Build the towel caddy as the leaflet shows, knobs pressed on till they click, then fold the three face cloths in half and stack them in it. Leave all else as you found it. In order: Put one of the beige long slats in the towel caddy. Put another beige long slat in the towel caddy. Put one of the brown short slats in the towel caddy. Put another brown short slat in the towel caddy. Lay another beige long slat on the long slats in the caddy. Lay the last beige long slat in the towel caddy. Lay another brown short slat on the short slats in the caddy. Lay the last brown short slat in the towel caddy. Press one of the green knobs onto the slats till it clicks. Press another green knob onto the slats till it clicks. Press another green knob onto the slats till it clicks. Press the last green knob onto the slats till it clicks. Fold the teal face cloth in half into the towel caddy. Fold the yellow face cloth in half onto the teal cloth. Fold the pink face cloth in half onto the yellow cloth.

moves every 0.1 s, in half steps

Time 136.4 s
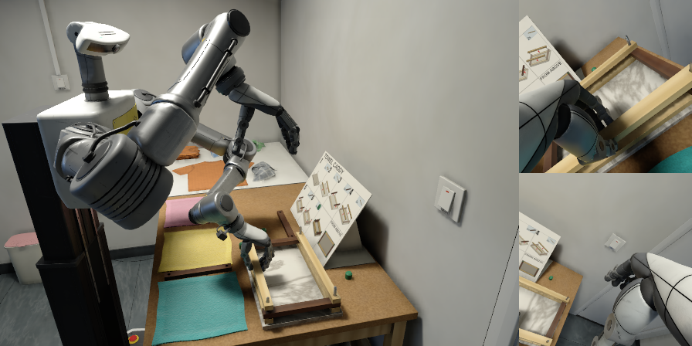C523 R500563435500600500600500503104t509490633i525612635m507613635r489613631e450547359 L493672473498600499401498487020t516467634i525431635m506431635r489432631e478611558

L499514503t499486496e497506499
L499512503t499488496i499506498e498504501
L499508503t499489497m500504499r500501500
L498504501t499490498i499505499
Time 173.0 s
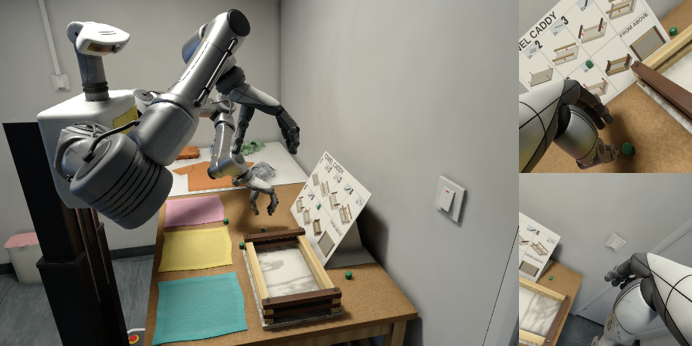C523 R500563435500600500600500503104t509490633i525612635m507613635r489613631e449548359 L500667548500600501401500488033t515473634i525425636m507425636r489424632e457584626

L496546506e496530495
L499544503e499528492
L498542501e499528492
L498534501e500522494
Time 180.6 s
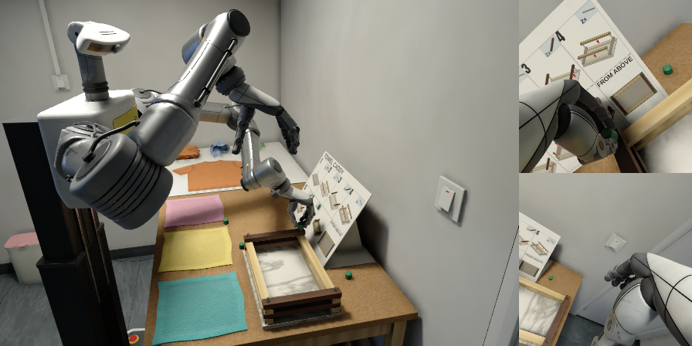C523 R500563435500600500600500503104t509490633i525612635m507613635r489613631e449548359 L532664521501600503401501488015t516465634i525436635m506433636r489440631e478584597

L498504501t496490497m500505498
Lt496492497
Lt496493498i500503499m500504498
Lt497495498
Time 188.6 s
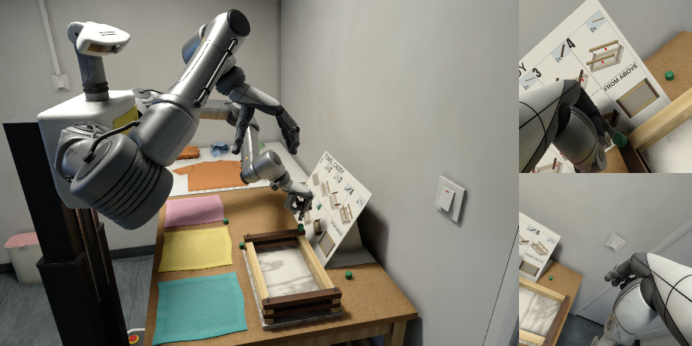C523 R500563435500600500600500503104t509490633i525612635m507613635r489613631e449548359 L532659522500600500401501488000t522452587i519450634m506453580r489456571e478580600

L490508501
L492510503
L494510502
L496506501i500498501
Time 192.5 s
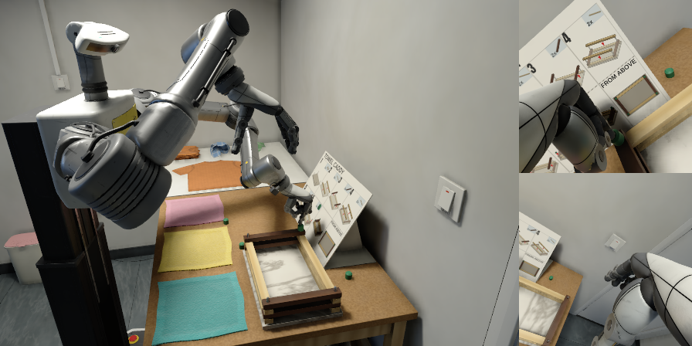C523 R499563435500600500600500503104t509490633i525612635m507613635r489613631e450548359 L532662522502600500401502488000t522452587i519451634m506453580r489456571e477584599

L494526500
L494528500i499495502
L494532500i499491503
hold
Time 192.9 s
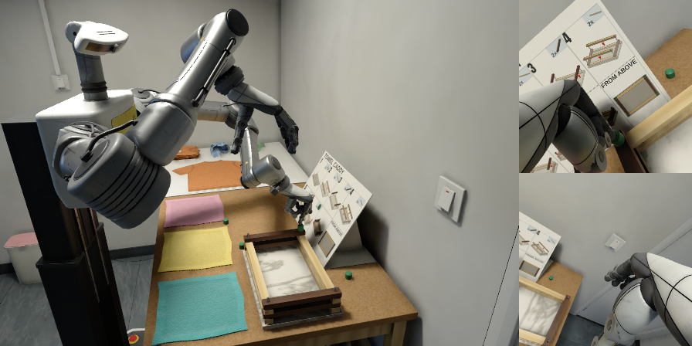C523 R499563435500600500600500503104t509490633i525612635m507613635r489613631e450548359 L533662522502600500401502488000t522453587i519453633m506453580r489456571e478583599

hold
L492536501i498490503
L492540501i498489503
L491542499
L489544500i498489504
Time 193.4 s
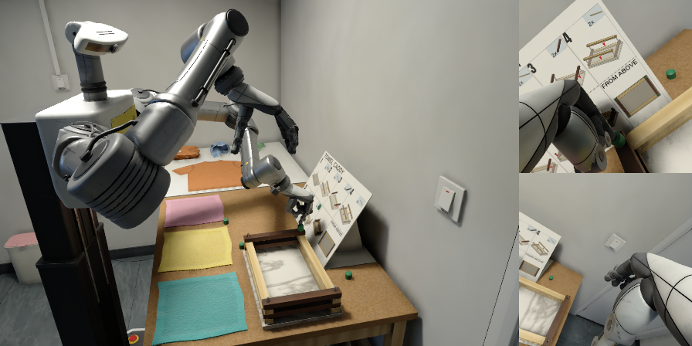C523 R499563435500600500600500503104t509490633i525612635m507613635r489613631e450548359 L533662523503600500401503488000t522452587i520453632m506453580r489456571e477583599

Li498488505
L487544498i498487505
hold
Li497484505
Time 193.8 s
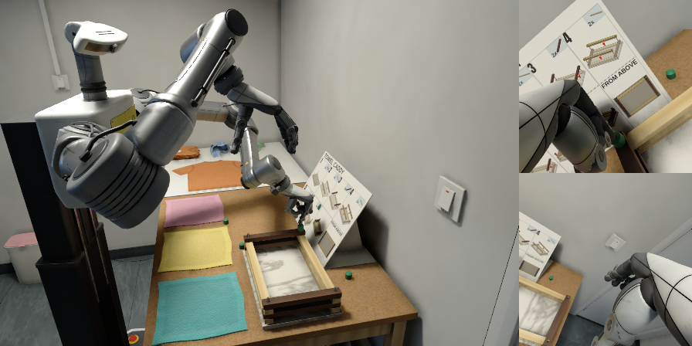C523 R499563435500600500600500503104t509490633i525612635m507613635r489613631e450548359 L533662523503600499401503488000t522453587i520454632m506453580r489456571e477584599

Li497484505
L489536500i497483505
L489528500i497481505
L491520499i497481505
L492510501i497481505
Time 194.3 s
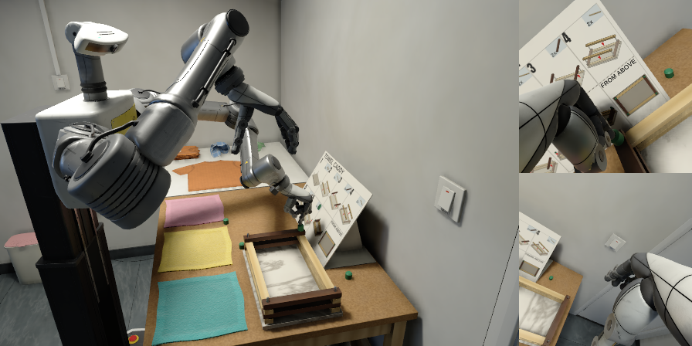C523 R499563435500600500600500503104t509490633i525612635m507613635r489613631e450548359 L532662522501600500401501488000t522452587i519450634m506453580r489456571e477583599

L496500499i497482504
L498490501i497483504
L499482503i498486503
L497474503i501504499e504476501
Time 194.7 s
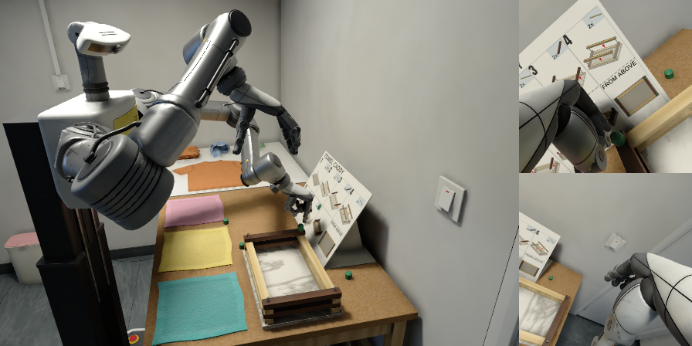C523 R500563435500600500600500503104t509490633i525612635m507613635r489613631e450548359 L532660522500600500401500488000t522452587i516433638m506453580r489456571e478582600

L494474502i501507499e506476498
L496478499i501508498e502488499
L498486501i501507498e500498500
Li501506498e501500497
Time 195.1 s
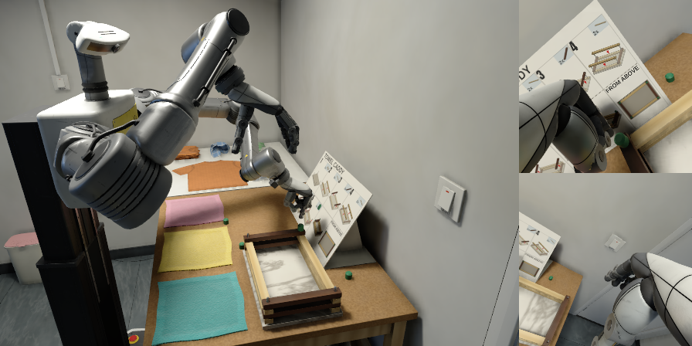C523 R500563435500600500600500503104t509490633i525612635m507613635r489613631e449547359 L532656522501600500401501488000t522452587i519448635m506453580r489456571e478579600

hold
hold
hold
Lt500499507i499489503m500500504r500501501
Lt496506529i497469506m499498522r500502514
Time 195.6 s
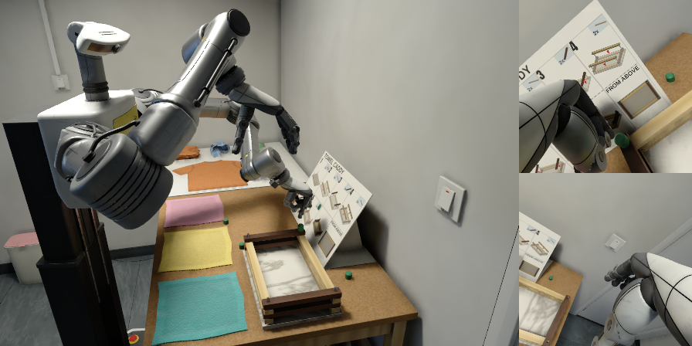C523 R500563435500600500600500503104t509490633i525612635m507613635r489613631e449548359 L532656522500600500401501488000t522453587i519451634m506453580r489456571e478578600

Lt491530545i502453504m499477544r498491540
Lt488554538i504453501m500442548r498451557
Lt490549518i507464496m501440531r498433544
Lt495529501i504478496m501459510r500448518
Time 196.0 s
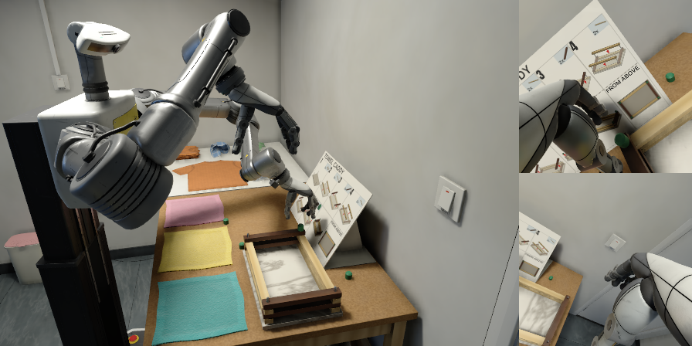C523 R500563435500600500600500503104t509490633i525612635m507613635r489613631e449548359 L532656522500600500401500488082t510500636i522398638m506404635r487416632e478578600

Lt498511497i503489497m501483500r502476500
Lr502489498
Lt500498500i501502500m500502499r501499499
L498500501t501493501i500506501m500507500r500505500
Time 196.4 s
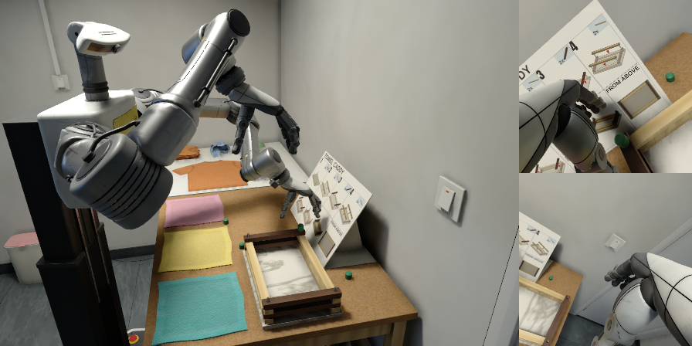C523 R500563435500600500600500503104t509490633i525612635m507613635r489613631e449548359 L532656522500600500401500488104t509509633i525388635m507389635r489390631e478578600

L498502501t502490501i500509500m500510500r500510500
L498502501t502490500i500510500m500510500r500511500
L498502501t502490500i500510500m500511500r500511500
Lt502490500i500510500m500511500r500511500
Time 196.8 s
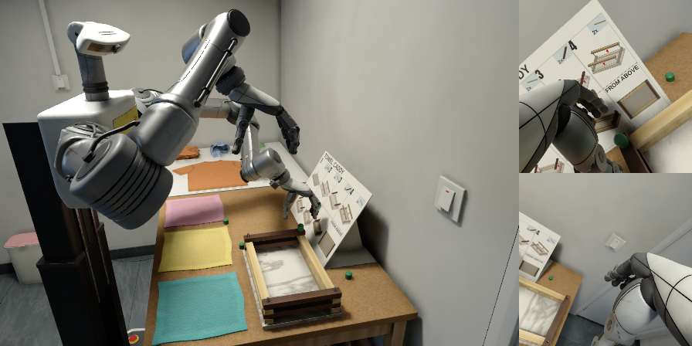C523 R500563435500600500600500503104t509490633i525612635m507613635r489613631e449548359 L532657522500600500401500488079t511496634i525401635m507402635r489404631e478579600

L498500501t502489500i500510500m500511500r500511500
L498502501t502489500i500511500m500511500r500511500
Lt502490500i500511500m500511500r500511500
L498502501t502490500i500511500m500511500r500511500
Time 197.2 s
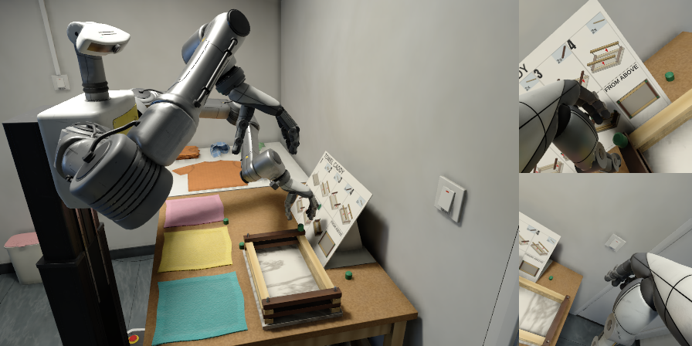C523 R500563435500600500600500503104t509490633i525612635m507613635r489613631e449548359 L532658522500600500401500488052t513483634i525415636m507416635r489418632e478579600

Lt501491500i500511500m500510500r500505500
L497502499t501492500i500505500m500505500r500504500
Lt500498500i500504500m500503500
L498502501498500501500t500498500i500502500
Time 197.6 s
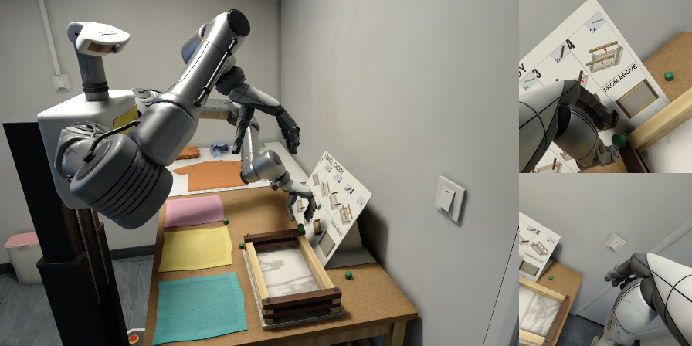C523 R500563435500600500600500503104t509490633i525612635m507613635r489613631e449548359 L532658522500600500401500488034t515474634i525424636m507425635r489425632e478580599

Lt500494499i500506499m500503499
L498502501t500500501i500501500m500501500
Lt500498500i500502500m500501500
L498502501t500502500i500498500m500499500
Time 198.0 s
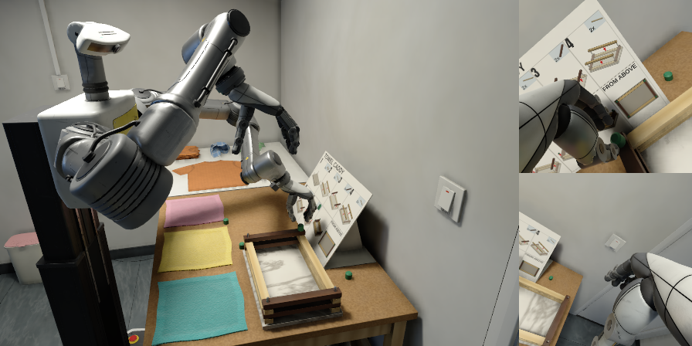C523 R500563435500600500600500503104t509490633i525612635m507613635r489613631e449548359 L532659521500600500401500488030t515473634i525427635m507426635r489425632e478580599

Li500499500m500499500
L498502501t500501500
hold
hold
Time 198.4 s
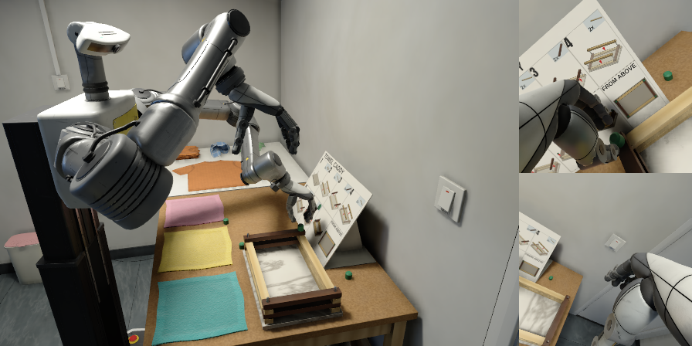C523 R500563435500600500600500503104t509490633i525612635m507613635r489613631e449548359 L532659521500600500401500488031t515473634i525426635m507426635r489425632e478581599

hold
L498508501
L498518501
L497524503
L497524503
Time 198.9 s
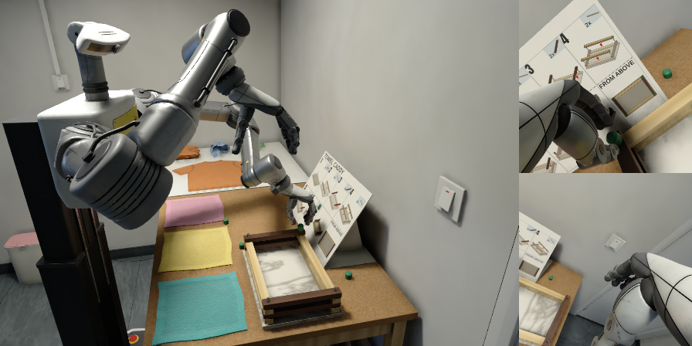C523 R500563435500600500600500503104t509490633i525612635m507613635r489613631e449548359 L532662521500600500401500488031t515473634i525426635m507426635r489425632e478583599

L499522503
L498518501
hold
L496502501
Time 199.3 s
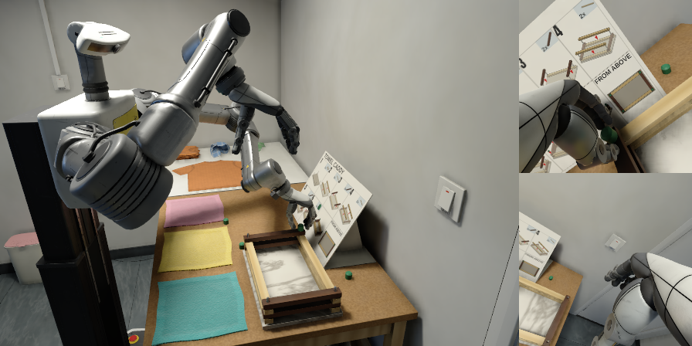C523 R500563435500600500600500503104t509490633i525612635m507613635r489613631e449548359 L532666521500600500401500488031t515473634i525426635m507426635r489425632e477586598

Le504494494
hold
hold
Lt500499500i500501500m500501500r500502500
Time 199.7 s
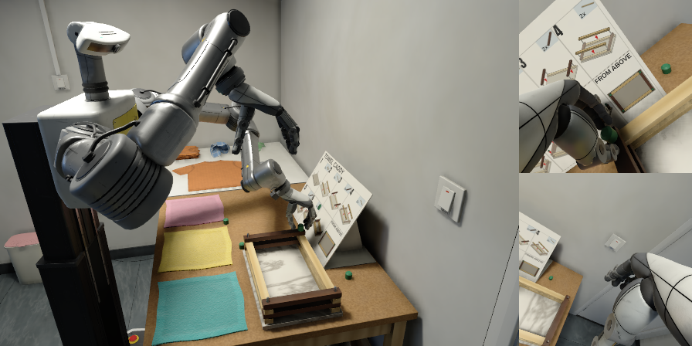C523 R500563435500600500600500503104t509490633i525612635m507613635r489613631e449548359 L532666521500600500401500488031t515473634i525426635m507426635r489425632e478585598

Lt501495500i500505500m500504500r500506500
hold
Li500505500m500504500r500506500
Lt501497500i500505500m500504500r500504500
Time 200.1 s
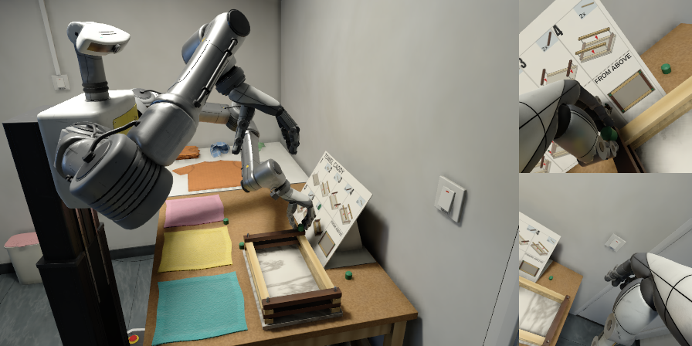C523 R500563435500600500600500503104t509490633i525612635m507613635r489613631e449548359 L532666521500600500401500488022t515468634i525431635m507430635r489431632e478585598

Lt500497500m500504500
Lt501497500i500501500m500504500
Lt500497499i500503499m500501500r500503500
Lt501487496i499508497m500503498r500504500
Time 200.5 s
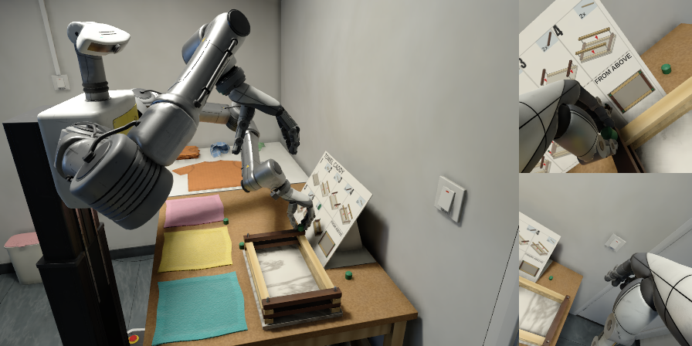C523 R500563435500600500600500503104t509490633i525612635m507613635r489613631e449548359 L532666521500600500401500488017t516466634i525433635m507432636r489435632e478585598

Lt502478492i498514495m500506497
Lt501481493i498512496
Lt501482494i498513496m500507498r500501500
Lt501482494
Lt501483494
Lt501484494i499511496
Lt500487496i499509497m499505498
L498496501t500488496i499508497
L498494501t500489497
L499492503t500490497m500504498
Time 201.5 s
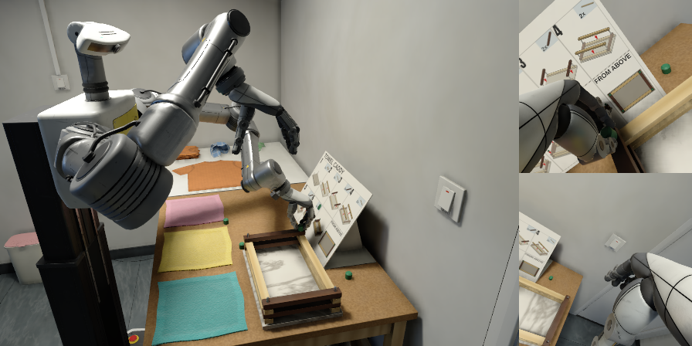C523 R500563435500600500600500503104t509490633i525612635m507613635r489613631e449548359 L532666521500600500401500488014t516464633i525435635m506433635r489438632e478585598

Lt500490497i498507498
L496492501t500488496i498508497
L496492501t500486495i498509497m500505498
Lt501484495i499511497m500506498
Lt501483494i499512496
Lt500487496i499509497m500505498
L499494503t500496499i499503499m500502499
L499496503t500501500i499499500m500500499
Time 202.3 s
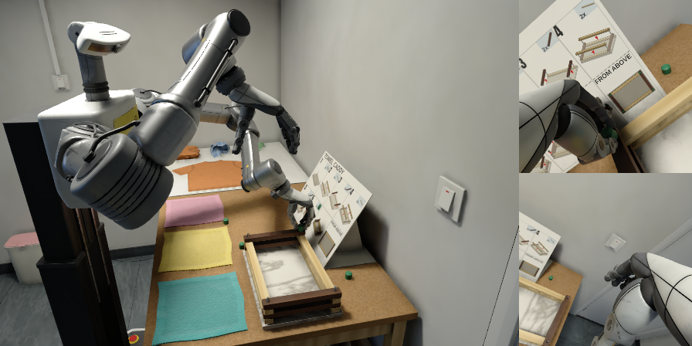C523 R500563435500600500600500503104t509490633i525612635m507613635r489613631e449548359 L532666521500600500401500488015t516465634i525434636m506432635r489438632e478585598

Li499499500m500499500r500499500
Lt500500499i500499500m500499500r500498500
Lt500500499i500499500m500498500
L496500501t500502500i500497500m500497500r500496500
Lt499507500i499492499m500494500r500492500
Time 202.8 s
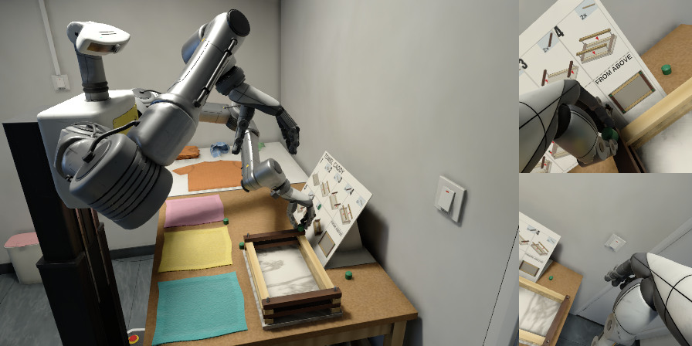C523 R500563435500600500600500503104t509490633i525612635m507613635r489613631e449548359 L532666521500600500401500488020t516467633i525432636m506430635r489436632e478585598

Lt499507501r500490500
Lt499505501i500496500m500497500r500492500
hold
L498492501
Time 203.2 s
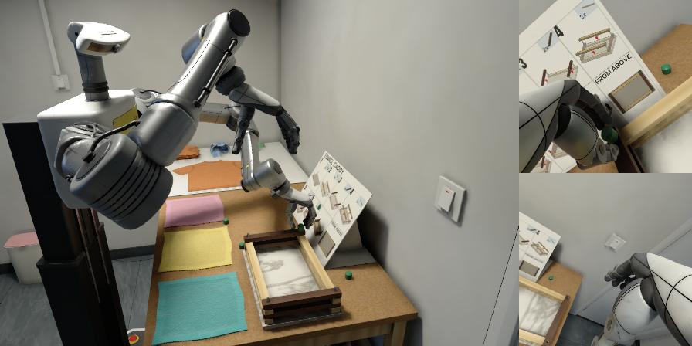C523 R500563435500600500600500503104t509490633i525612635m507613635r489613631e449548359 L532666521500600500401500488032t515473634i525425635m506425635r489426632e478585598

L498478501
L497462503
L493448505
L474454511
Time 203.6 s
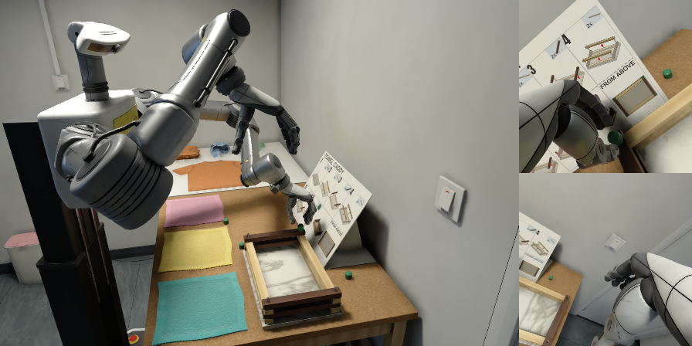C523 R500563435500600500600500503104t509490633i525612635m507613635r489613631e449548359 L532659521500600500401500488032t515473634i525426636m506425635r489425632e478581600

L445476519500498500500e490482525
L421500530501496502500
L412512533501496502500
L408518534503496501500
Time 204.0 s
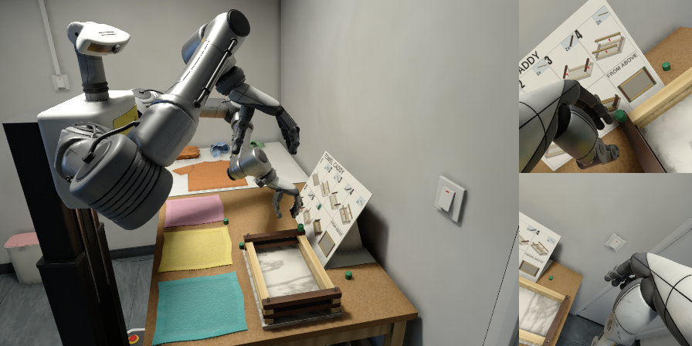C523 R500563435500600500600500503104t509490633i525612635m507613635r489613631e449548359 L518657526500600500401500486032t515473634i525426636m506425635r489425632e474580607

L409520530502496499500e475522530
L409522524500496500500e476526523
L408528515501496502500e480534516
L410532502e484548503
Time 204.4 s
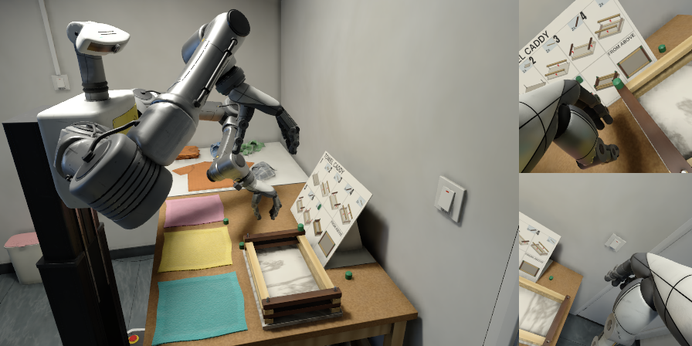C523 R500563435500600500600500503104t509490633i525612635m507613635r489613631e449548359 L499662531500600500401500483032t515473634i525426636m506425635r489425632e468586612

L415534487e492554488
L424536478e498552477
L438532475e503546471
L452530479
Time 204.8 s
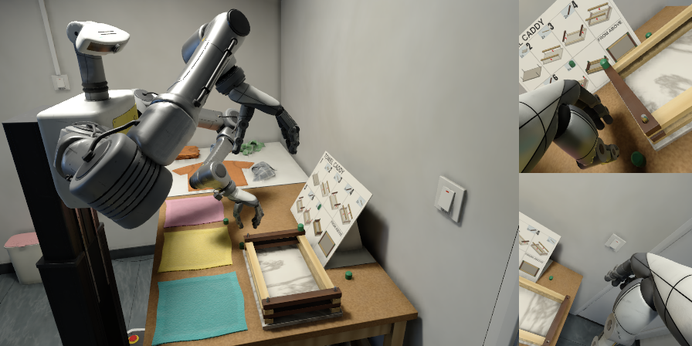C523 R500563435500600500600500503104t509490633i525612635m507613635r489613631e449548359 L485668528500600500401500483032t515473634i525426636m506425635r489425632e467597608

L465528485
L478530491
L488532496
L493530498
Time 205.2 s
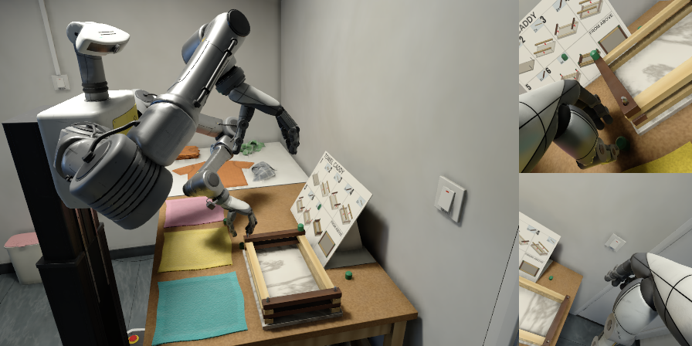C523 R500563435500600500600500503104t509490633i525612635m507613635r489613631e450548359 L479676525500600501401500483032t515473634i525426636m506425635r489425632e466604605

L496526501e499508496
L498516501
L498506501
hold
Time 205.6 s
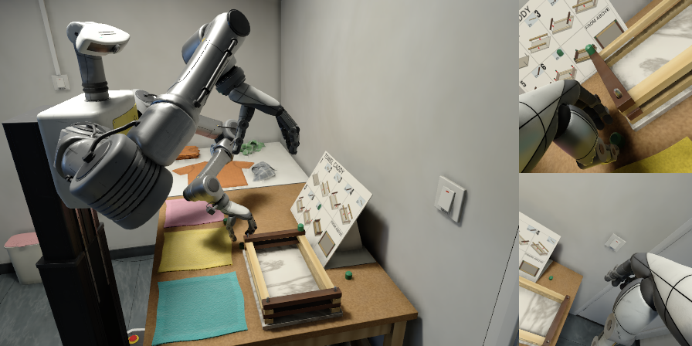C523 R500563435500600500600500503104t509490633i525612635m507613635r489613631e450548359 L479680525500600501401500483032t515473634i525426636m506425635r489425632e466606605

hold
L498506501
L498512501
L498516501
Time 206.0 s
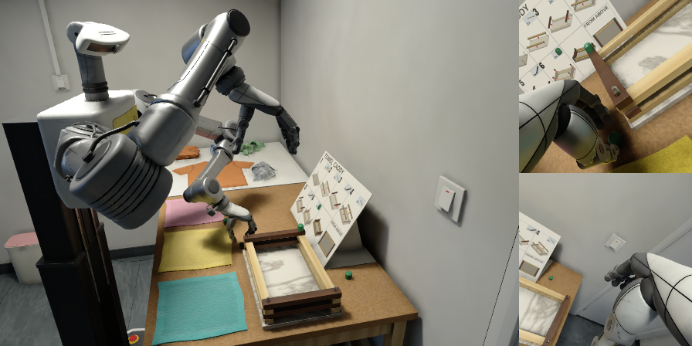C523 R500563435500600500600500503104t509490633i525612635m507613635r489613631e449548359 L479681525500600501401500483032t515473634i525426636m506425635r489425632e466607604

L496516501
L496518501
L498516501497500499500
L498514501
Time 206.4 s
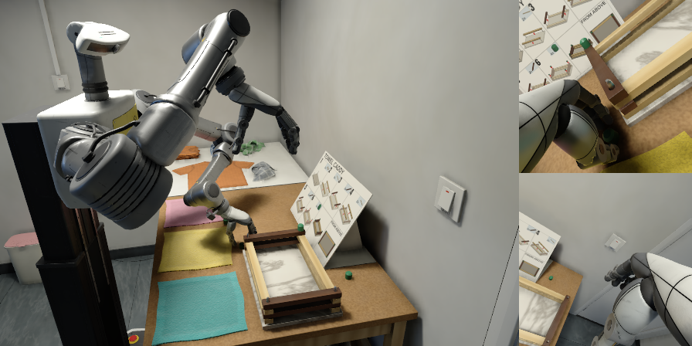C523 R500563435500600500600500503104t509490633i525612635m507613635r489613631e449548359 L479685525500600500401500483032t515473634i525426636m506425635r489425632e464609604

L499512503
hold
hold
hold
Lt501495500i500504500m500503500r500504500
